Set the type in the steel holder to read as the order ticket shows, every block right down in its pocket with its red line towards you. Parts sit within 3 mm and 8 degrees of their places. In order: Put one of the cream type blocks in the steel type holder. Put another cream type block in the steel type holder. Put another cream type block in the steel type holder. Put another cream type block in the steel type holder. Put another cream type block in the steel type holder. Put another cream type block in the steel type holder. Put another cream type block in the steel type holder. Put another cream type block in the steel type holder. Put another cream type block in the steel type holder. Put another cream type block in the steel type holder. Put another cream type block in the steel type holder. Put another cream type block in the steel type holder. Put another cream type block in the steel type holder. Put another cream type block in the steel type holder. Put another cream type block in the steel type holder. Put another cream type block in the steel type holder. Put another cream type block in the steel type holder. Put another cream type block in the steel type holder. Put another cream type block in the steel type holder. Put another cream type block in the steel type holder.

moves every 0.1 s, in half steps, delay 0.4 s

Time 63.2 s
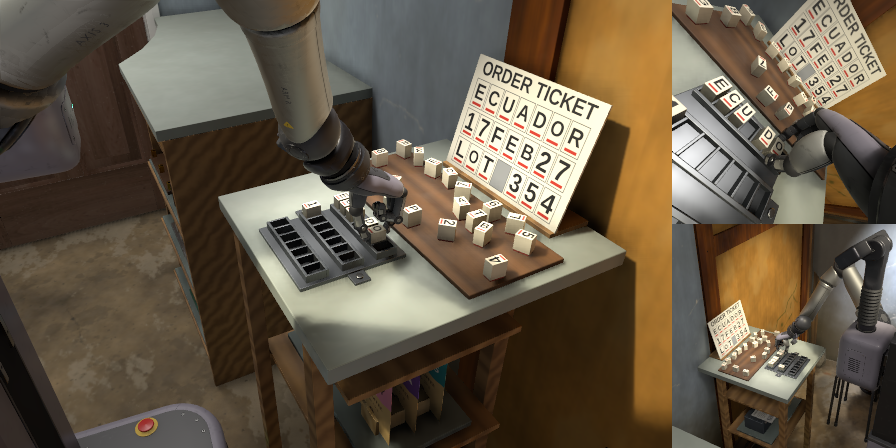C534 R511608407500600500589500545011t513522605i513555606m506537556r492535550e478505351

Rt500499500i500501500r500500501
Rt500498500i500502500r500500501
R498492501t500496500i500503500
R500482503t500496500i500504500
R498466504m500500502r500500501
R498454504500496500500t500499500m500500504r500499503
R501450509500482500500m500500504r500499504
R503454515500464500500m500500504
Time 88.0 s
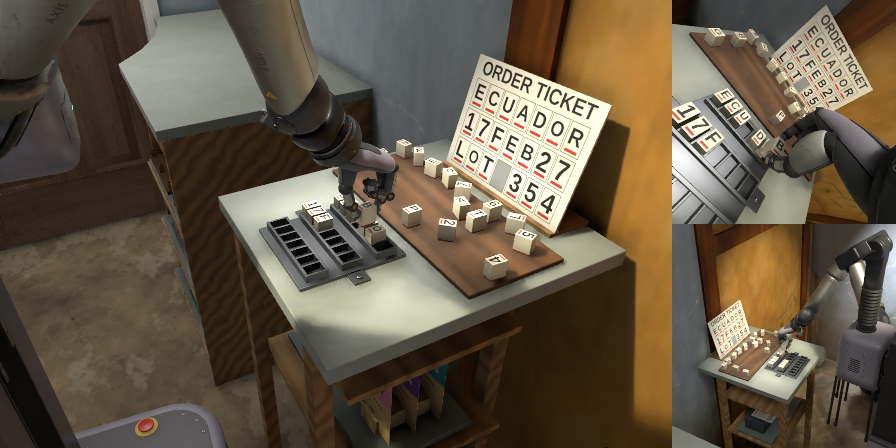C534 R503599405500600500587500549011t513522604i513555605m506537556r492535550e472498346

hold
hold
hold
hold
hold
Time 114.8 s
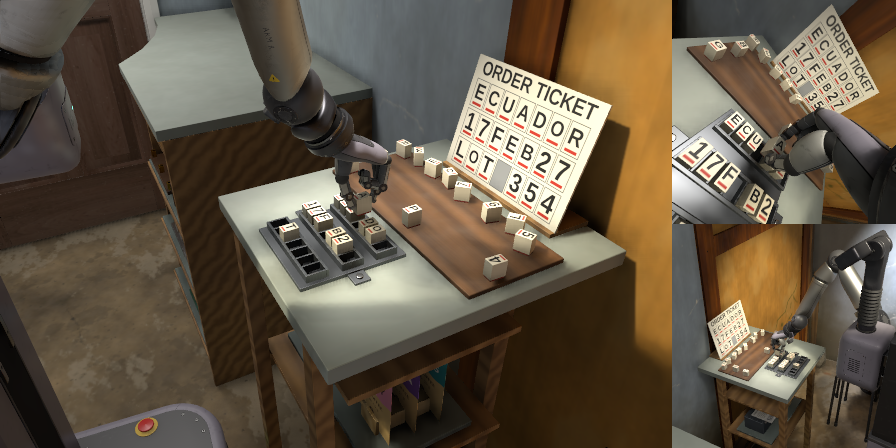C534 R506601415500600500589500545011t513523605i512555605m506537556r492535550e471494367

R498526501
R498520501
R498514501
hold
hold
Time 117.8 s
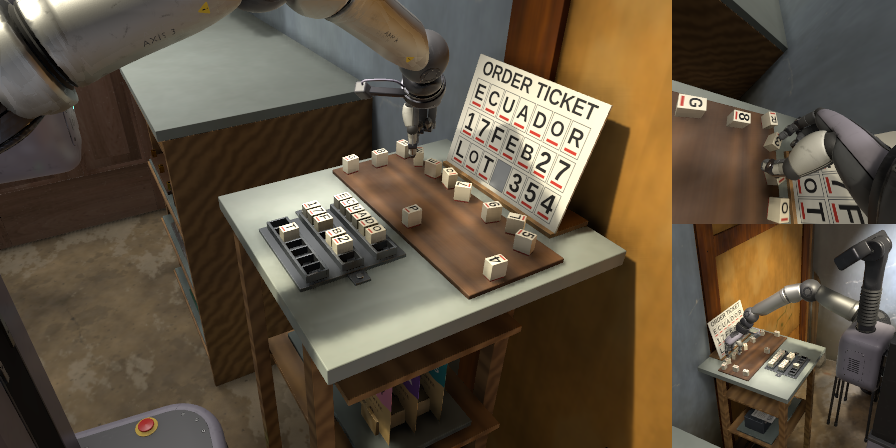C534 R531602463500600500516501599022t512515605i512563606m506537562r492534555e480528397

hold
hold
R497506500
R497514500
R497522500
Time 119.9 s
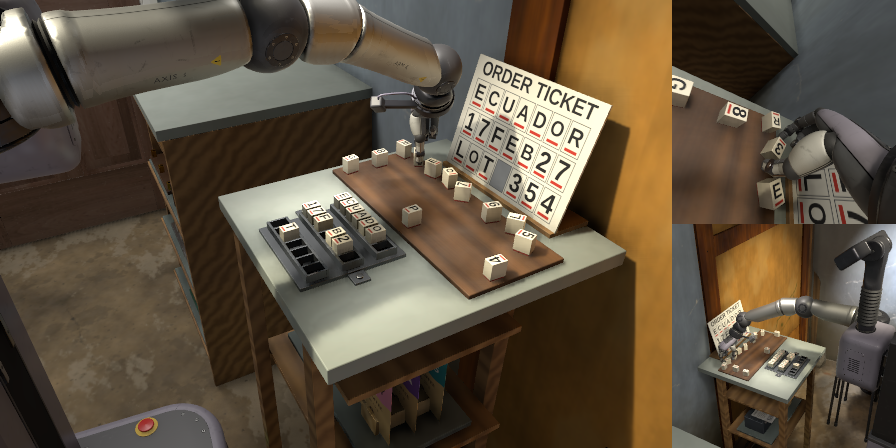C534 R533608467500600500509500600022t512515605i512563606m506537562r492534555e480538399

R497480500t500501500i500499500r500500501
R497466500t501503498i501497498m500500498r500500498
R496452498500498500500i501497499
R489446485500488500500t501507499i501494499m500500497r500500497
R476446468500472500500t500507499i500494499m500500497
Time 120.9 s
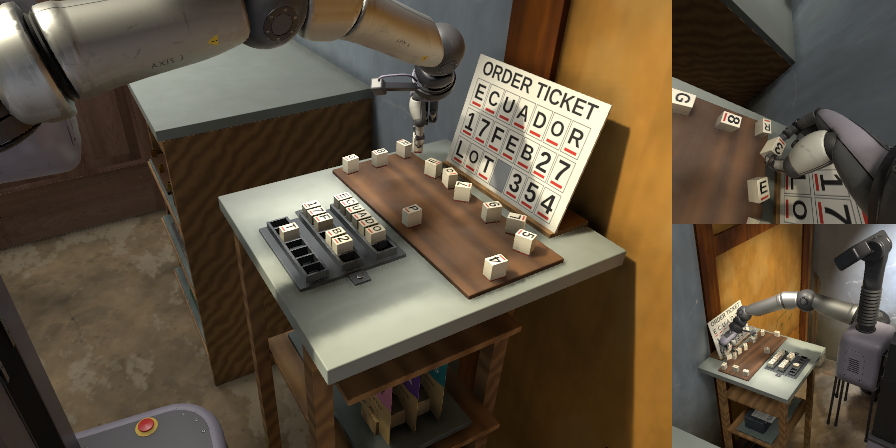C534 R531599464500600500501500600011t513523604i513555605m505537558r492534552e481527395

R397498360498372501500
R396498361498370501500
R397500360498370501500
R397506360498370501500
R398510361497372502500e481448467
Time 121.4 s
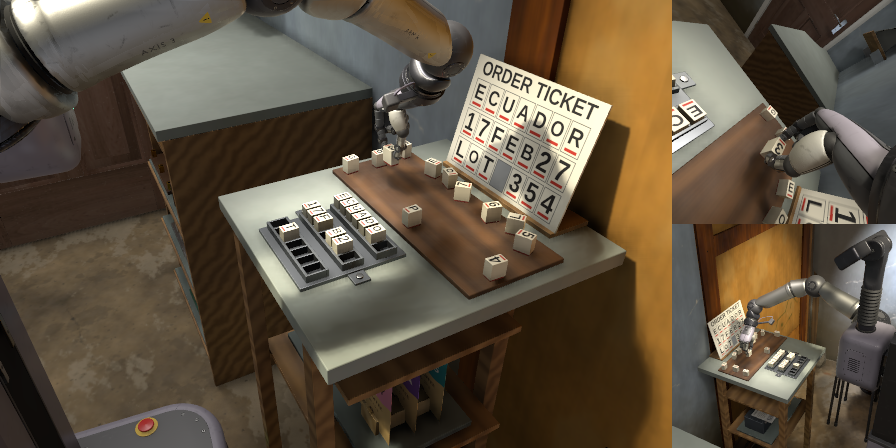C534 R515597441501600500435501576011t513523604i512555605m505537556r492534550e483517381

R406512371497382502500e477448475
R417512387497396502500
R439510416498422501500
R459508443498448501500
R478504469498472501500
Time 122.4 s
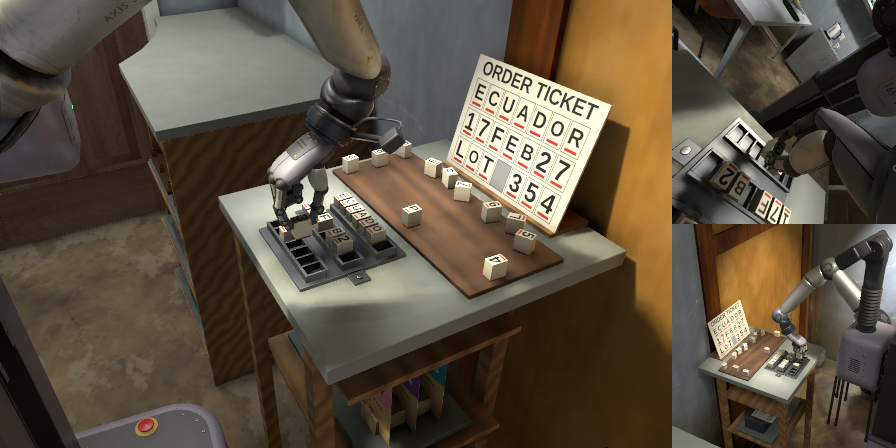C534 R485599400500600500410500456011t513523604i512555605m505537556r492535550e478503369

R498510501
R498518501
R497524500
R497530500
R497532500
R498530501
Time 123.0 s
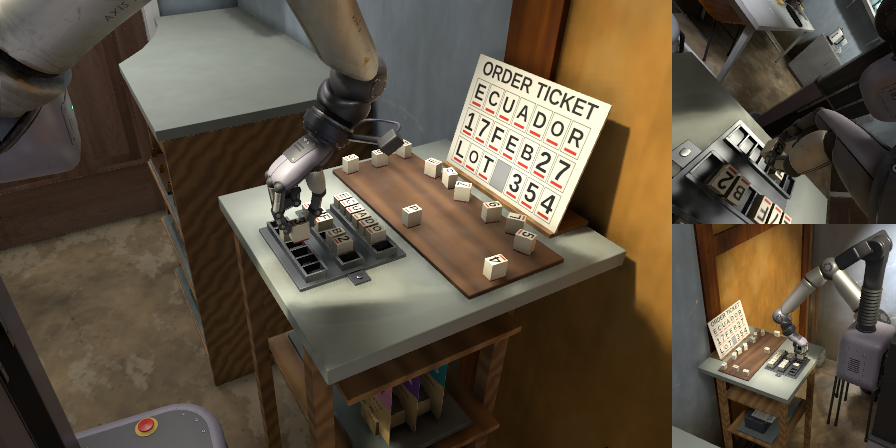C534 R485600399500600500411500455011t513523604i512555605m505537556r492535550e478503370

R498526501
R498520501
R498514501
hold
hold
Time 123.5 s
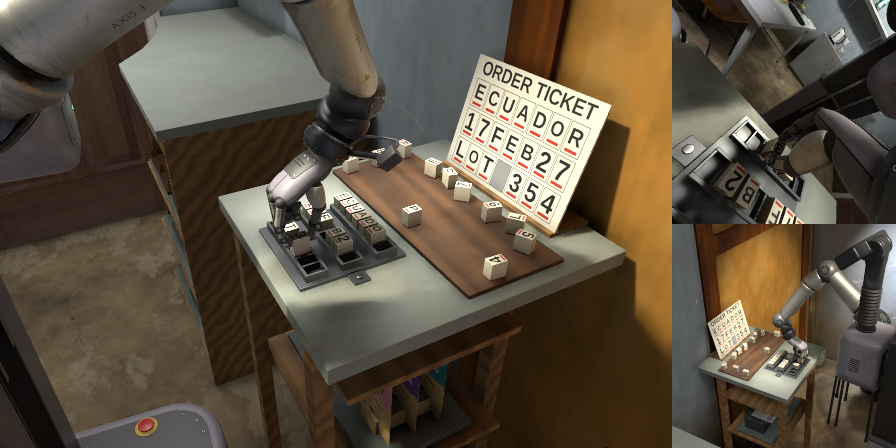C534 R485606399500600500411500454011t513523604i513555605m505537556r492535550e480507372

hold
R498498501
hold
hold
hold
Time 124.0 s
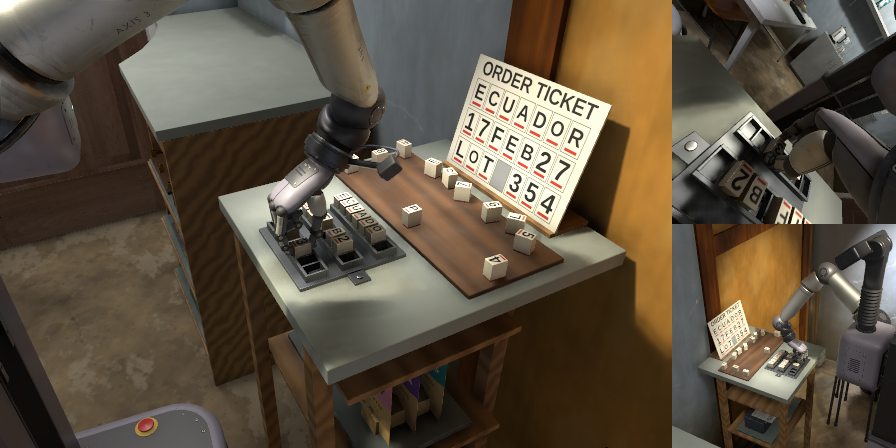C534 R485608399500600500411500455011t513522604i513555605m505537556r492535550e481508372

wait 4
R498502501t500504499i501496499
R497504500t500501500i500499500
Rt500499500i500501500
R497502500t500498500i500502500
R498492501t500497500i500504500
R498482501t500496500i500505500
R500464503500502500500t500495500i500505500m500500502r500499503
R500454507502504499500t500497500m500500505r500499504
R510450525503514500500i500502500r500499504
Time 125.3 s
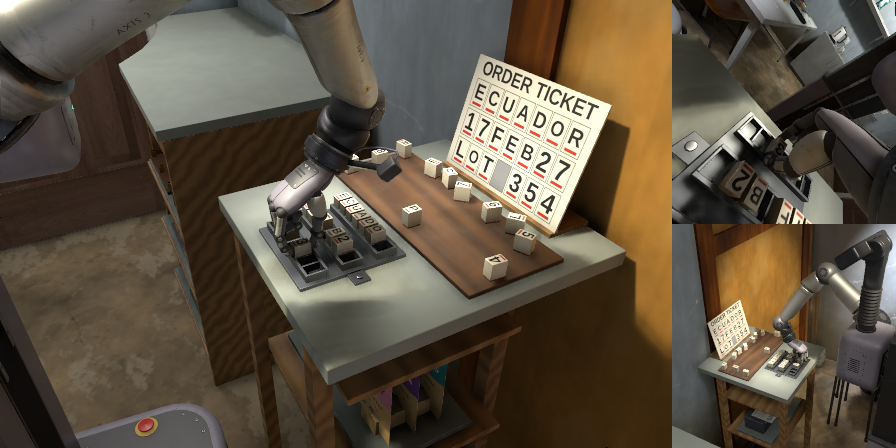C534 R485609399500600500411500454014t512520605i513557605m505537556r492535550e481508372

R524454547507526502500m500500504
R545468579511544505500r500500502
R561482607514558505500
R572494628518570504500m500500501
R577498639518578501500
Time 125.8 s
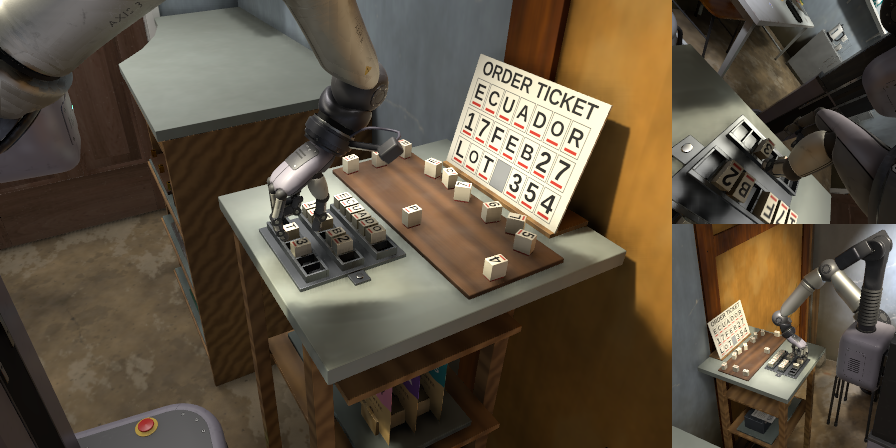C534 R486601402500600501408501460021t512516605i513563605m505537561r492533554e479505370

R579498645522582499500
R580498647520584497500
R580500650521584495500
R580502650521584492500
R578508651520584490500
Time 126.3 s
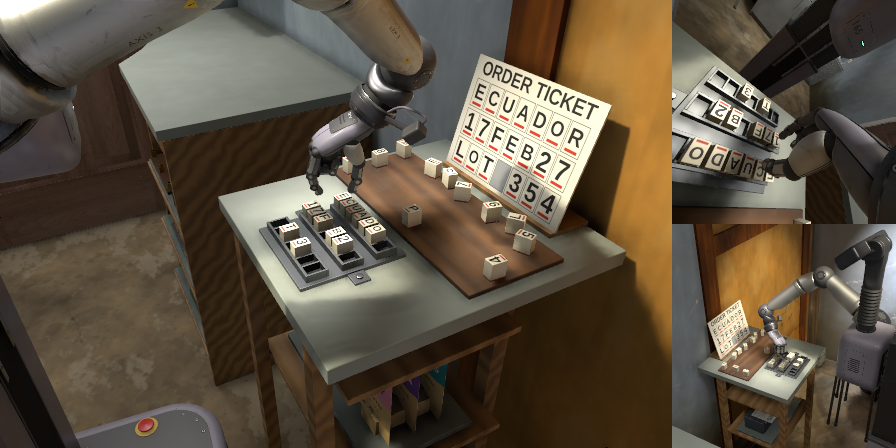C534 R500599426501599512400500505021t512516605i513563605m505537562r492534556e483515376

R577512649519582489500
R572516638518576487500
R562516623515568487500
R546514590509552489500
R529508560507534492500
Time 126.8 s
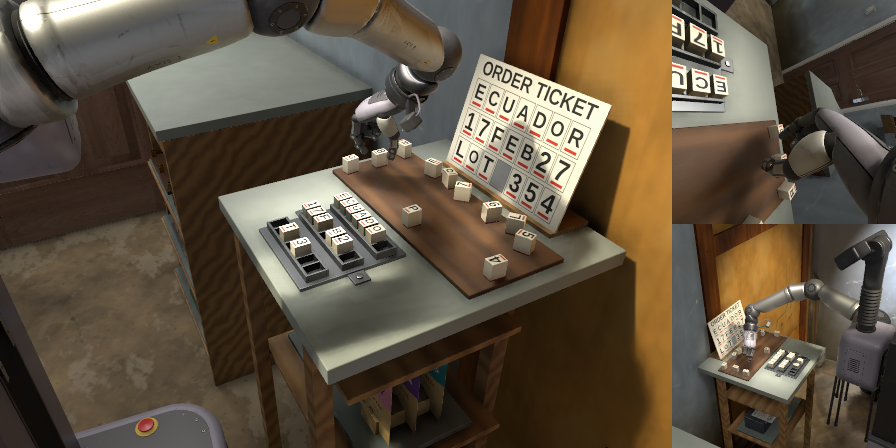C534 R516600456515597520418500558021t512516605i513563605m505537562r492534556e484527388

R515504534504518495500
hold
hold
hold
hold
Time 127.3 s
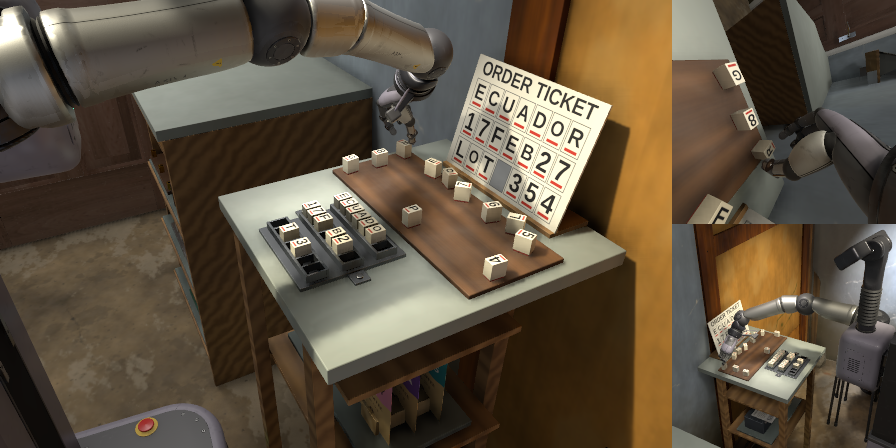C534 R526602473527594519442500582021t512516605i513563605m505537562r492534556e480536398

R497508500
R497516500
R499524498
R497526500
R500522500
R498516501
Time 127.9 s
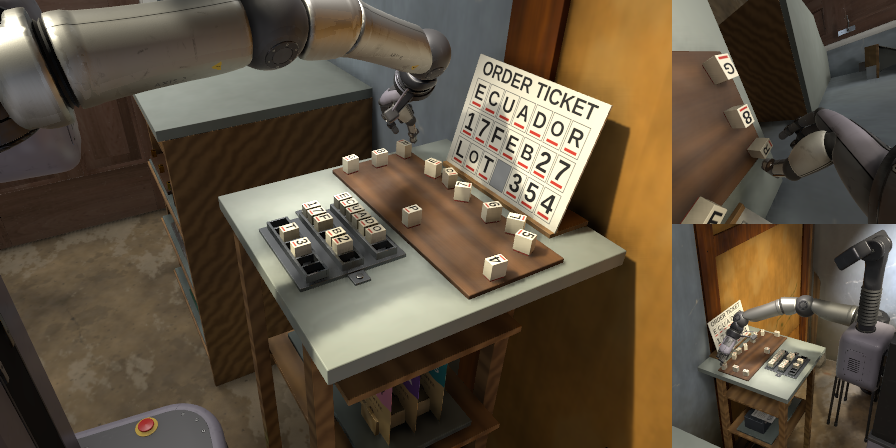C534 R526603474528594519443500582021t512516605i513563605m505537562r492534556e480537399

hold
hold
R499500498
hold
hold
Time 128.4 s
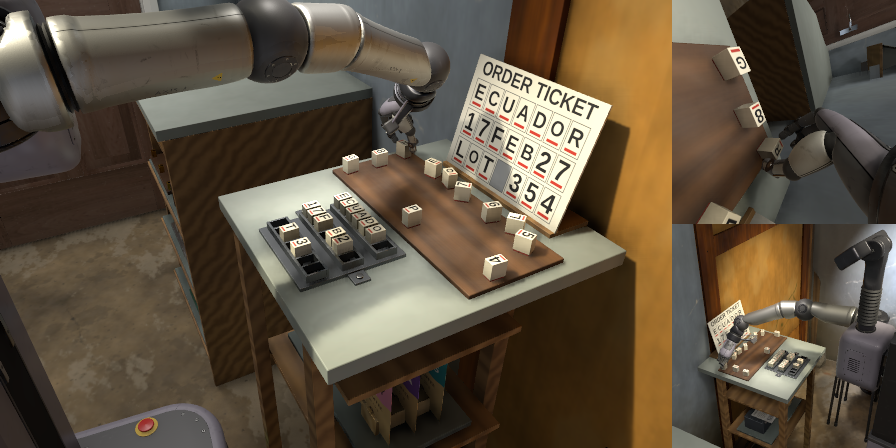C534 R526608474528594519443500582021t512516605i513563605m505537562r492534556e479541400

hold
Rt501505500i500497500
R498498501500502500500t500512500i500489500
Rt500511500i500489500
Rt500504499i500497499r500500499
R497490500t501505498i501496498m500500497r500500498
R497482500t501508498i501494498r500500497
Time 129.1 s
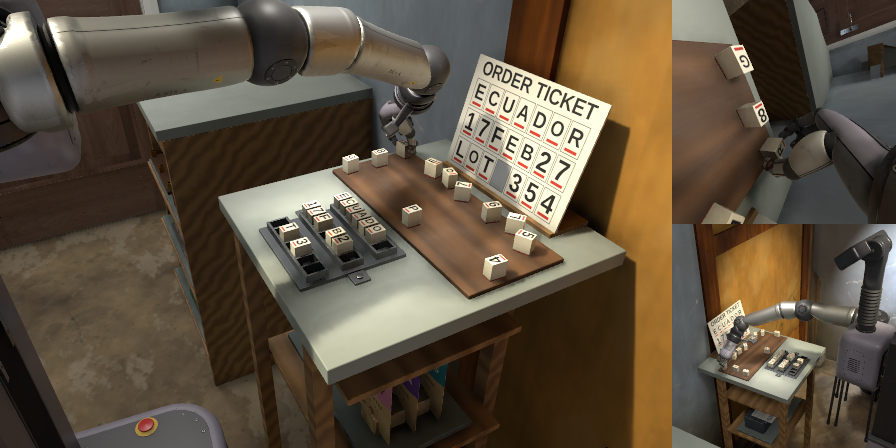C534 R527608474528594519443500582015t513520605i513559605m505537562r492534556e479541400

R497464500i501493499
R496452498500498500500m500500497r500500498
R494444485500490500500t500506499r500500498
R491446467500480500500m500500497
R487460435500462500500
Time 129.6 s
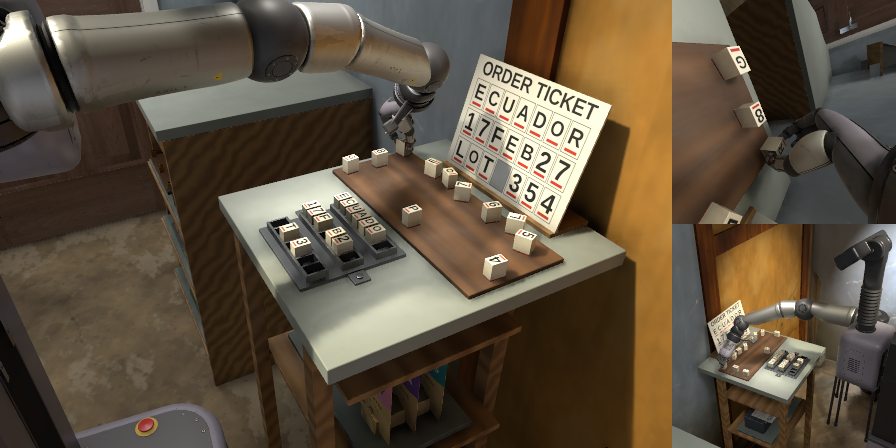C534 R527606474528594519444500583010t513524604i513557605m505537559r492534553e480539399

R482476404500446500500r500501499
R476488376500432500500
R475494360500422500500
R471496352500416500500
R471500348500414500500
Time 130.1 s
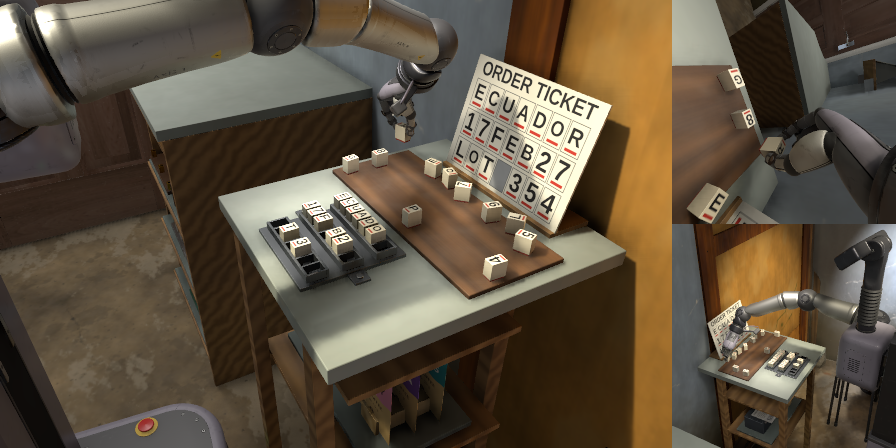C534 R525597466525594523431500572010t512524605i513556605m505537556r492534551e483530392

R471500348498412501500e509486441
R471502348498412501500e505482449
R471506348498412501500
R473510351498414501500
R473514361498420501500e502496439
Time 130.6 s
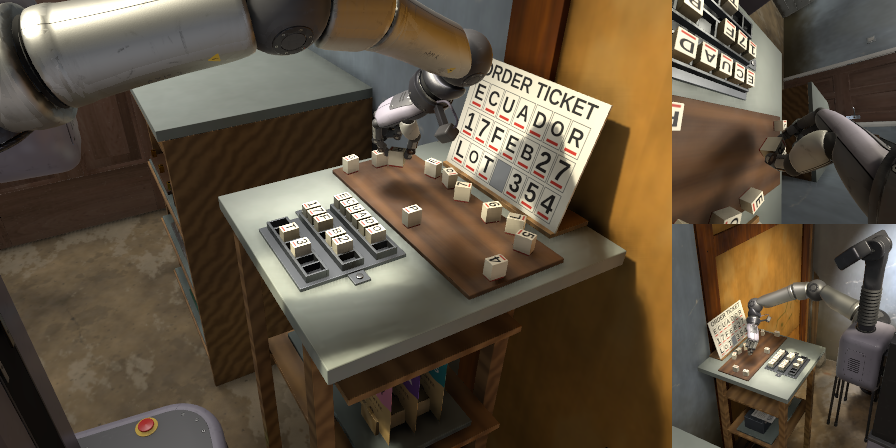C534 R520597438509594534403501525010t512524605i513556605m505537556r492535550e487526377

R476514379498430501500e506518424
R481512410497448500500e505530422
R489508441497464500500e502534439
R495504469
R498500487t501507499r500501499
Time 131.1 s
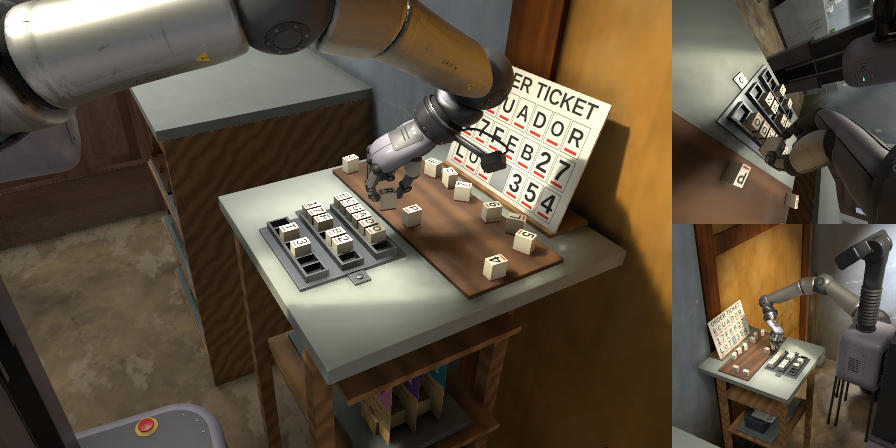C534 R514599410490594534405500470010t512524605i513556605m505537556r492535550e487524365

hold
hold
hold
R498502501500502500500
R500508503500506500500
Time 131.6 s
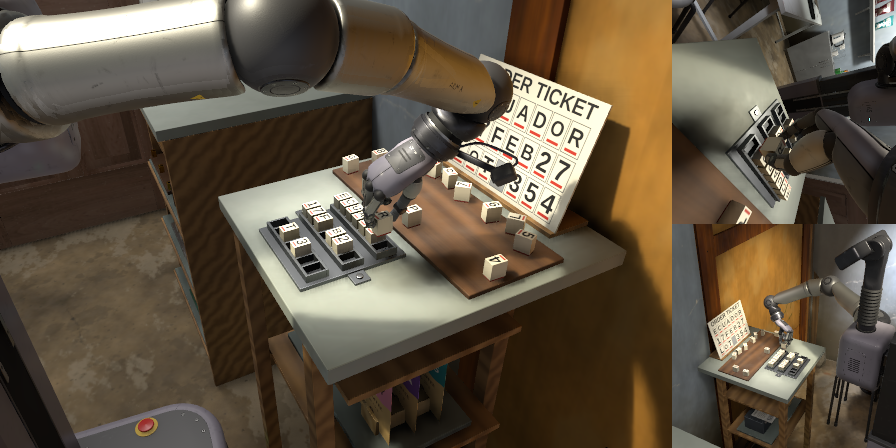C534 R513600402485594531411500455010t513524605i513556605m505537556r492535550e488529358

R500518503
R500524503499506498500
R498530501
R498530501
R498528501
R498526501e504524502
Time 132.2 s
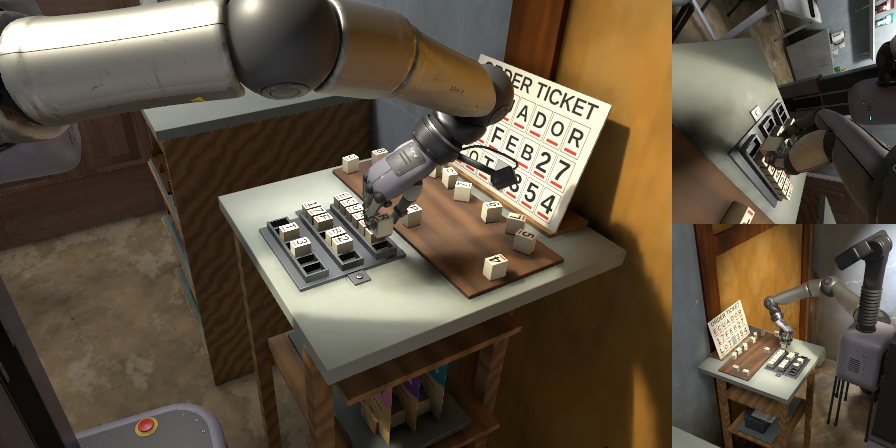C534 R513602402485594531410500457010t513524605i513556605m505537556r492536549e488530358

R498518501
R498512501
R498506501
hold
hold
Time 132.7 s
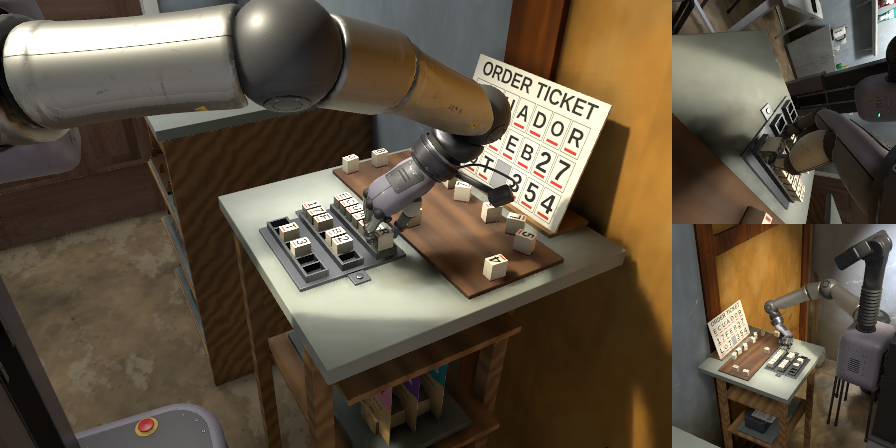C534 R513608402486594531409500458010t513524605i513556605m505537556r492536549e489534359

hold
Re501516492
Rt502507498i500494499e499526481
Re499538476
Re498540474
R497502500
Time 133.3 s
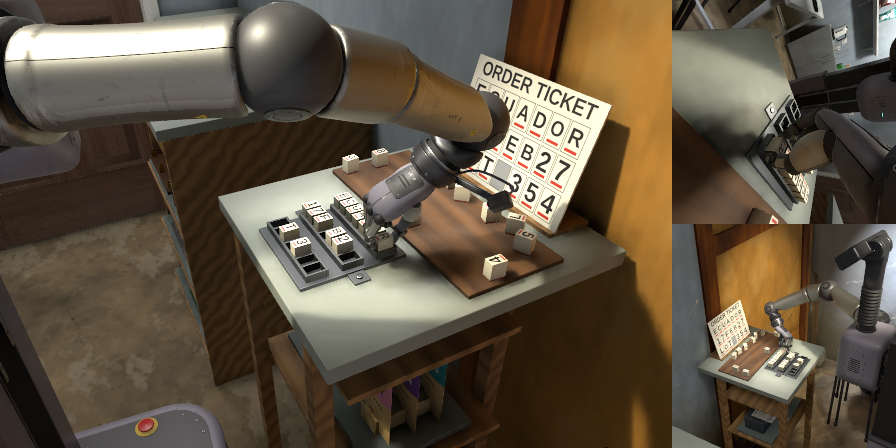C534 R513609402486594531409500458010t512524605i513556605m505537556r492536549e489535359

Rt501504499i500496499
Rt500501500i500499500
Rt500499500i500501500
Rt500498500i500503500
R498496501t500497500i500504500
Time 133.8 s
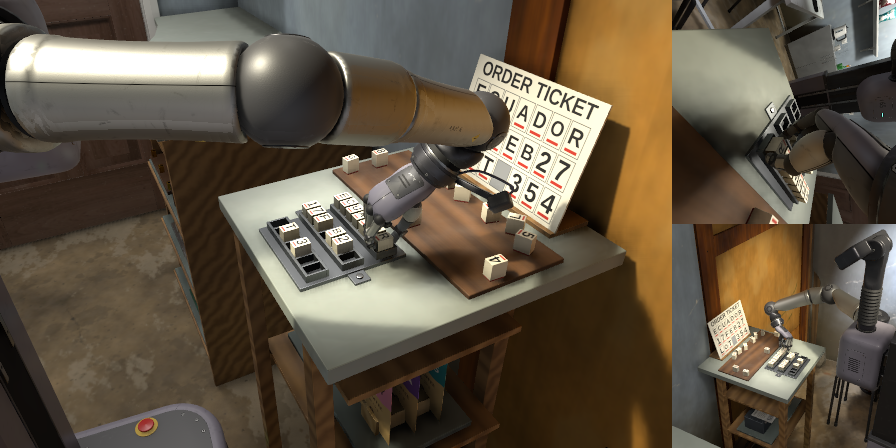C534 R513609402486594531409500458010t512524605i512556605m505537556r492536549e489540355

R498488501t501493500i500506500m500500501r500500501
R498476501t501493500m500500504r500499503
R498460501500502500500i500502500m500500505r500499504
R500450503500510500500t500498500m500500504r500499504e498508474
R505448504499526498500m500500503r500499503e496510468
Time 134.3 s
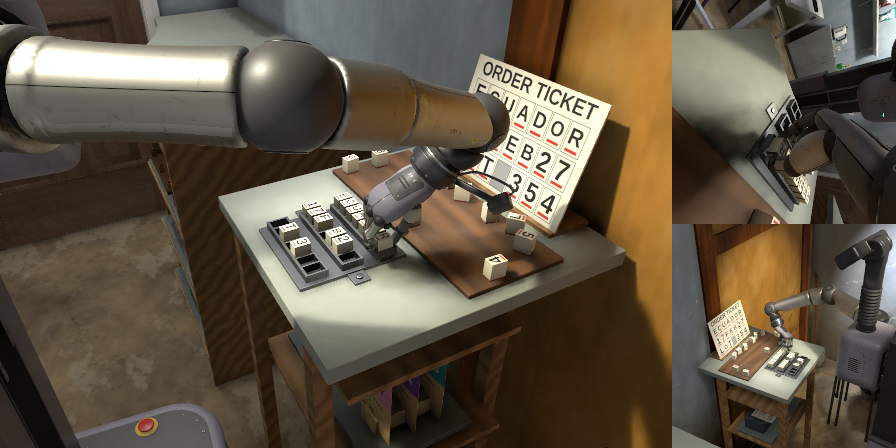C534 R513609402486594531409500458015t512521605i512560606m505537556r492536549e488540355

R515458504497548500500
R526472506494576499500r500500501
R534484510493598500500t500501500
R541492512490616500500
R545496514490624503500
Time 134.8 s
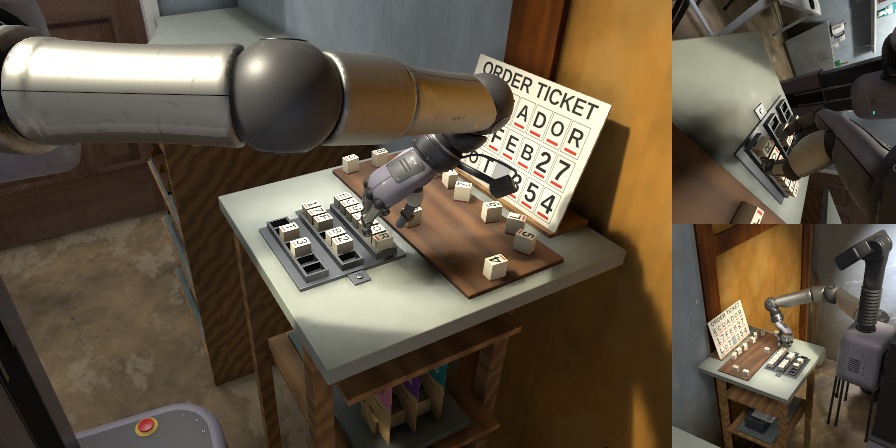C534 R514601402489594531406500465022t513515605i512563606m505536561r492534554e488540350

R548496515491628504500e479496441
R548496515492630506500
R549496516493630508500
R549496516494632509500
R551496515497630510500
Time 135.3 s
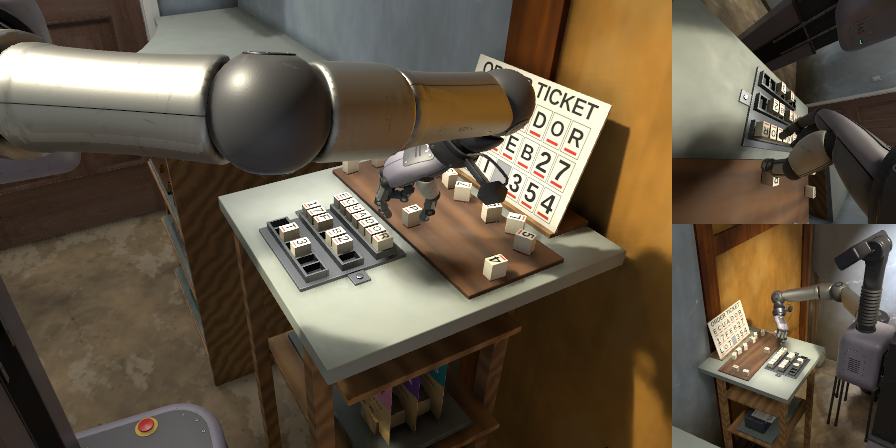C534 R522599404510596526406501534021t513516605i512563606m505536562r492534555e485538341

R552496517500632510500
R552496517503630510500
R552496517503628510500e500432527
R549496516504624509500
R547496517507618510500
